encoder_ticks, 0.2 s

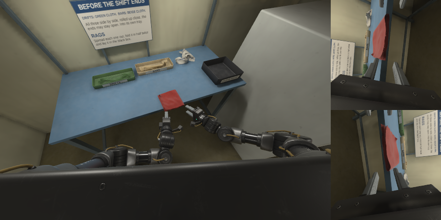R joints 28 45 -81 99 24 -14 -44, 536 -184 13, 79 51 -34, 27 20 94, 42. L joints 23 -1 -94 80 82 -43 -76, 491 -30 13, 93 -5 -36, -36 1 -93, 41. Torso joints 839. Base. Head -3 57. Camera 120 -4 672, 54 -3 -84, -5 -100 0
2364,2565,1130,3173,2322,1887,1551,42,2309,2034,977,2959,2981,1556,1182,41,839,0,0,2048,2015,2701

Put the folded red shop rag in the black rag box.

2359,2562,1136,3167,2330,1887,1565,42,2300,2023,990,2944,2975,1572,1182,41,839,0,0,2048,2014,2701
